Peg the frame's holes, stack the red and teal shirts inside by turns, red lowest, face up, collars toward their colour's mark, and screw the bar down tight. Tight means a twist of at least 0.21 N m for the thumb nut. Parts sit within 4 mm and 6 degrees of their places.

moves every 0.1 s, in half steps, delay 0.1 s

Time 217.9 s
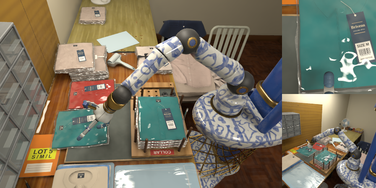C548 R454690373442581497535528589142t500388626i598556627m469518647e551598413

R530506627501498473500
R532506629503500473500
R530506627503500473500
R530506627503500473500
R530506629503500473500
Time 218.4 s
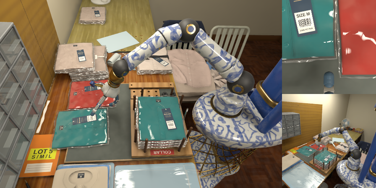C548 R463692407463593498540518590142t500388626i598556627m469518647e557601436

R529506626503500473500
R527506617502500475500
R518504572501500485500
R507502523
R500500500503500499500
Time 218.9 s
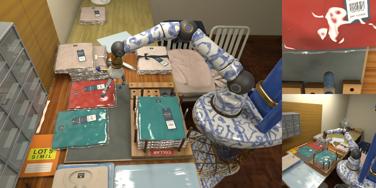C548 R473694440485599499542508590142t500388626i598556627m469518647e560608449

hold
Rm508495500
Rm510494502
Rm510494501
Rm512493499
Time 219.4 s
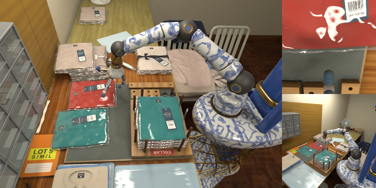C548 R473694440486599500542506590142t500388626i598556627m474515647e559609448

Rm510495498
hold
hold
Rm501499500
hold
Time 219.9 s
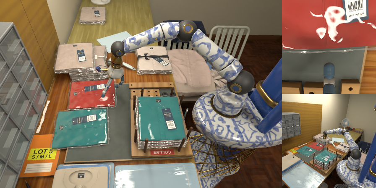C548 R473694440486599500542506590142t500388626i598556627m486508647e559609448

hold
Re502506507
Re503522522
Re504536531
R501500503e505542534
Re502546530
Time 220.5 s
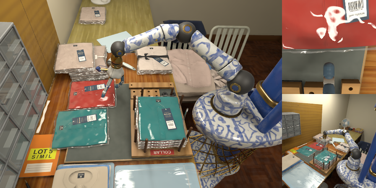C548 R473694440486599500542506590142t500388626i598556627m486508647e560613452

Re501552528
R500500500e503544522
hold
hold
hold
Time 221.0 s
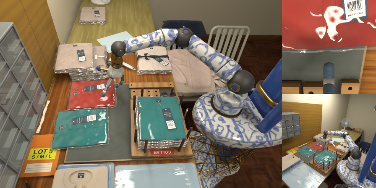C548 R473693440485599500542507590142t500388626i598556627m486508647e561623458

R500524513489488496500
R499548523477478494500
R498556525473476493500
R500550519475480493500
R500534513475488498500
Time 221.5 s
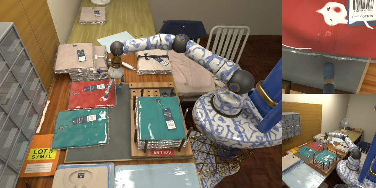C548 R473703444491598482529520594142t500388626i598556627m486508647e560633460

R501518509474496502500
R502506507470500507500
R500506506467502510500
R501504504466506512500i497500502
R497502501469508510500i496500503
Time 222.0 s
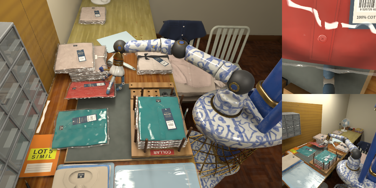C548 R473706446485589457524545586142t500388626i599556625m486508647e561643463

R491504495476516509500i494500504
R484506486483526507500i494501504
R479506480486532504500i494502503
R480506478486532504500i494504502
R483504482482528509500i495505501
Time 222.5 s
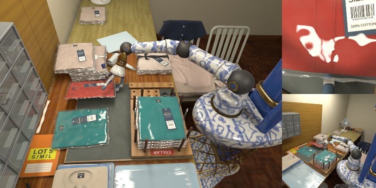C548 R468705444465580451535560572142t500388626i597555628m486508647e570648470

R488500485475524512500i497506500
R492496491468518512500i498506499
R495494496468514512500i499505499
R496496499478508509500i497503501
Ri495500503m501499499
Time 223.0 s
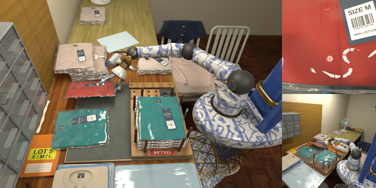C548 R465703441447565446536575555142t500388626i599559624m486508647e579655475

R501504496492502497500i496498503m502499499
R501504496i495496505
Ri495496504
R500502494497498497500i496499503m501500500
R499498489513498500500i497501501
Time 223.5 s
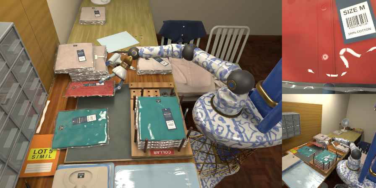C548 R465702442444562445536578551142t500388626i597554628m487507646e581657476

R501496485530498504500i499504499m500501501
R503492486540498507500i502506496m499500501
R503490491544498509500i504506495m499500501
R501490490544498509500i505504495m499499500e491424495
R501492490543500511500i505501495m500498499e491422489
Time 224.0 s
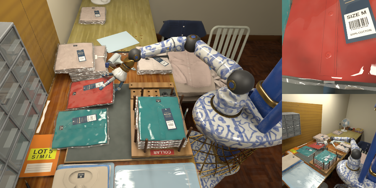C548 R465702440441572464532562572142t500388626i597559626m486509647e580643477

R501490492545500516500i501497500m500498498
R503484491545498524500m501498498
R503470492526500536500m502499498e522484510
R499462496503500546500i503501497m503500499e553568543
R497470501497500535500m503501500e543570536
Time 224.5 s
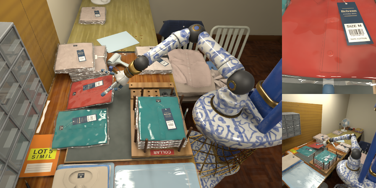C548 R465697438427568490522537590142t500388626i596556628m486507646e580626475

R497486501i503502496m503501501e520534515
Ri500500499m502501501e505510504
Ri499499501m500500501
Rt500501501i499499501m499499501
Rt500512510i489494510m498498500
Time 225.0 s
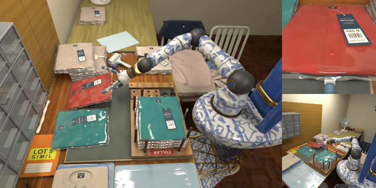C548 R464693438418556489516541590142t500388626i598556627m488509647e586635479

Rt500525518i482490515m497499499
Rt500521515i481489515m498500499
Rt500528514i480489512m500501499
Rt500530511i479488510m504499499
Rt500526507i479488508m506499498
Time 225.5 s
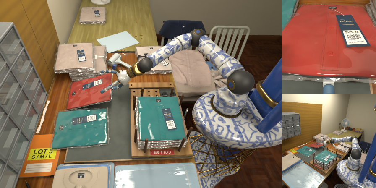C548 R464693438418556489516541590107t500420647i575543644m484509647e586635479

Rt500518503i479488506m508497498
R500498500t500513500i480488504m507497498
Rt500513499i484491502
Rt500513498i488493500m500499500
Rt500513496i492495498m495501501
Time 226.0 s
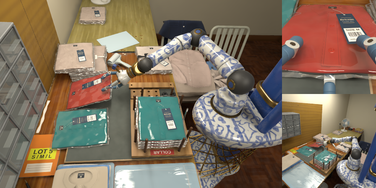C548 R464693438418556489516541590059t500450651i545526652m492506645e586635479

Rt500512496i493496498m491502502
Rt500508497i494496498m489504502
R500496500499500504500i494496497m491503501
R496486499497500514500i494497497m497502500
R496482501497500520500i495498497m505499498
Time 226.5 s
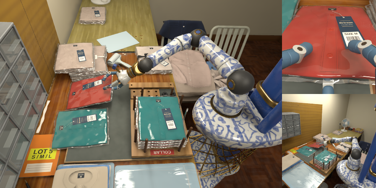C548 R464692438416554489515542590050t500464647i534519649m479510648e586636480

R497488501m513497497
Rm517496496
R499498497499500502500m515496496
Rm513494496
R500500500m504495499
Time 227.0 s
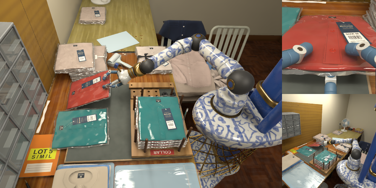C548 R463690438412547488512544589038t500464647i531518646m494507645e589643481

Rt500506499i496497500m515487487
Rt500510499i493496501m515486487
Rt500513498i490495500
Rt500515497i487496499
Rt500516496i486499498m514489488
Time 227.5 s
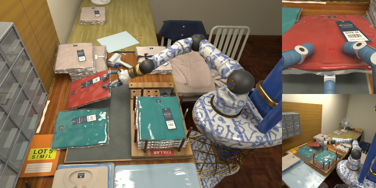C548 R463690438412547488512544589032t500466647i530514648m496504643e589644481

Rt500515495i487502497
Rt500512494i488505495
hold
hold
hold
hold
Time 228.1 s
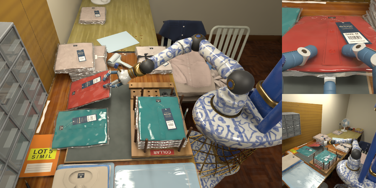C548 R463690438412547488512544589028t500472645i526515646m495505644e589644481

R502456501501500490500
R502412501505500480500e486344474
R503394499504500476500e486316449
R500394500504500476500e493332434
R499392502503500478500e499380441
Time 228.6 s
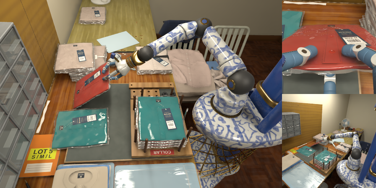C548 R464673439420559490518540590027t500472645i526515646m495505643e587618476

R500392500503502478500t500494502i503501501e500436462
R503394499501500477500t500490503i504503501
R503396497501498477500t500488503i504505501
R506394494503498478500t500492502i499510501
R511392491503496478500t500500501i494512500
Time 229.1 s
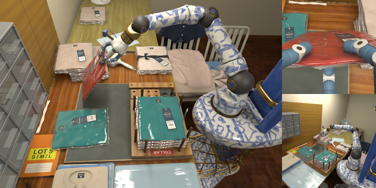C548 R464644439434574492525533591035t500460648i533514647m498501641e585599465

R522394486502492482500t500509499i489513499
R527394484503488484500
R534396480503484484500
R543402473503480484500t500508496i495495498
R559420463505468487500t500511495i492491497
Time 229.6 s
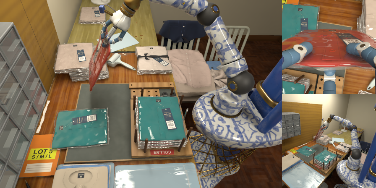C548 R472615434448584487519526595035t500464648i531520648m497503642e580591455

R576444452503456491500t500514492i489489495
R585472444502448494500t500515493i484492494
R590492442501442496500t500514495i480497494
R593500439501440498500t500513498i479504495
R593504439501440498500
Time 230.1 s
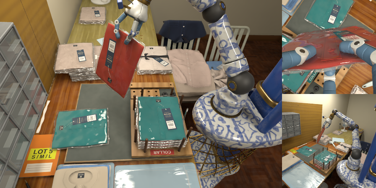C548 R494605417463588470476523594026t500471644i528509645m497503642e585587455

R591504438499440497500
R592502436499438496500
R592502436499438496500
R592502436499438497500
R591502438501438498500
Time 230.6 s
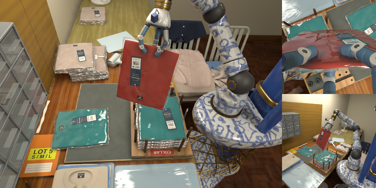C548 R517605400483588456433522571025t500472646i525512645m495504643e588591461

R586502441501444498500
R551504463499466497500
R517502489499488497500
hold
hold
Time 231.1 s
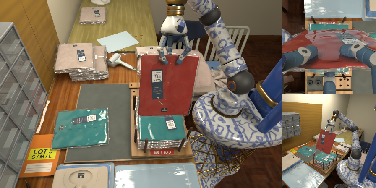C548 R534605388502589454411523540025t500472646i525513645m495504643e585594461

hold
hold
R506548496499498496500
R511594487500498494500
R508600477499500496500e501538528
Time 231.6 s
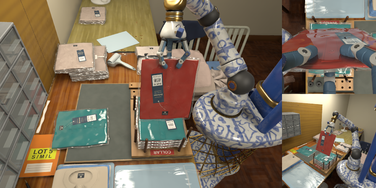C548 R535612387504589454411525539025t500472646i525513645m495504643e584596463

R507584468496500499500e499530521
R505564472490500499500
R501550490482500498500
R495550532475500498500
R492554571469500498500
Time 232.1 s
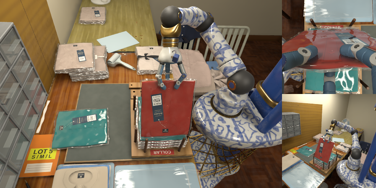C548 R536632382506584446412530536025t500472646i525513645m495504643e584608470

R494560587467500497500
R493570582469500498500
R494580572469500498500
R495586564470500496500
R495586551472500497500
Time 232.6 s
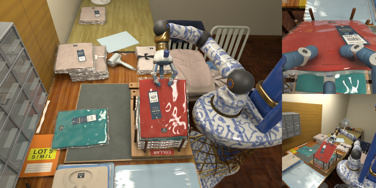C548 R535651403507563422413541525025t500473646i524513645m494504644e596640484

R495586539473500497500
R497582527477500499500
R498570518482500498500e523554493
R499542510490500499500e515518499
hold
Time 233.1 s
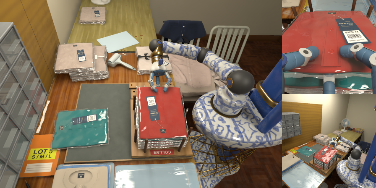C548 R534671411508543410413548515024t500475645i523512645m492505645e605666483

hold
hold
R500500500501500498500
hold
Rt500477501i514508501m501500500
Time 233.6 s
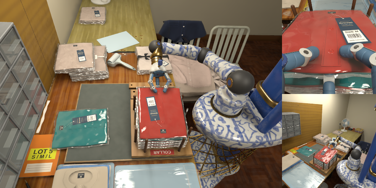C548 R534672411508542410413548515024t500475645i523512645m492505645e606666483

Rt500470503i520512504
Rt500470502i520512503
Rt500470497i520512501
Rt500470494i521512498m500499500
Rt500473493i521512497
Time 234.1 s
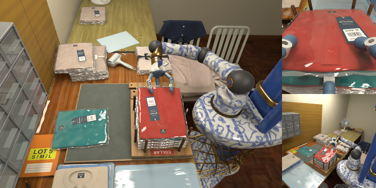C548 R534672411508542410414548515063t500441647i544524648m492505645e606666483

Rt500481495i521512495
Rt500487495i520512492
Rt500489496i520512490m501500499
Rt500490496i516510491
Rt500492497i511507494
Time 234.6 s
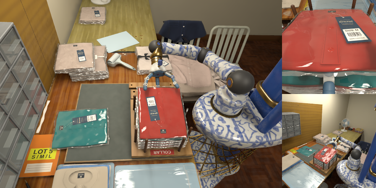C548 R534672411508543410414548515109t500408638i576543640m492505646e606666483

Rt500493497i508504496
Rt500493497i506503497
R500506500512500502500t500493496i506503496
R501518498534500505500t500493495i506503496
R501528496548502508500t500493494i506503496
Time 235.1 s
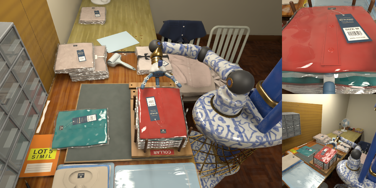C548 R534673411508549413413546518130t500394632i590551633m492505645e605665484

R499532497552504509500t500496496
R498524499540502507500t500501499
R500508500520500505500
hold
hold
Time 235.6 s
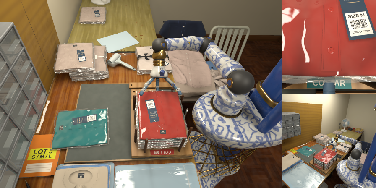C548 R534680412503575434411533532136t500391628i596554629m492505645e604650486

hold
hold
R501506498521500501500
R501510498544502502500
R499512496552502503500
R500510500549500504500
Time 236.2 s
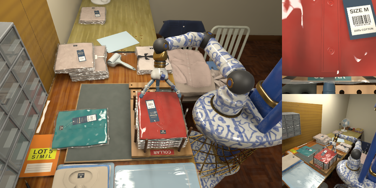C548 R534681412503584446411527538136t500392628i596554629m492505645e601642486

R499506515533500503500
R498502529515500501500
R497500539506500500500e513500505
R498496535506500500500e511502504
R499476516510500501500
